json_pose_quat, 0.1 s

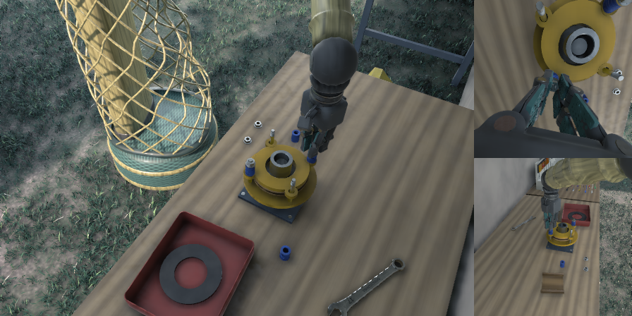R 695 -677 152, 0 1 -100, -70 72 0, 13. Camera 627 -1288 815, -12 63 -77, 98 18 0
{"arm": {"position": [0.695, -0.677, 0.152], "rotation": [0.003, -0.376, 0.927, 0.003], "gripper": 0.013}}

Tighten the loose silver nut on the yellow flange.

{"arm": {"position": [0.695, -0.678, 0.151], "rotation": [0.000, -0.162, 0.987, 0.004], "gripper": 0.000}}
